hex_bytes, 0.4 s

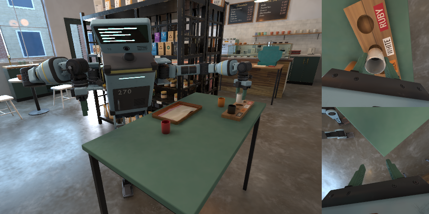R -369 284 752, -1 100 -1, 34 -1 -94, 60. L 546 357 1131, 1 100 0, 32 0 -95, 46. Base. Camera 437, -1 34 94, 100 3 0

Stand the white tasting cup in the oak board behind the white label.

80080080080080080073F7EE814814800800800ABA800800800
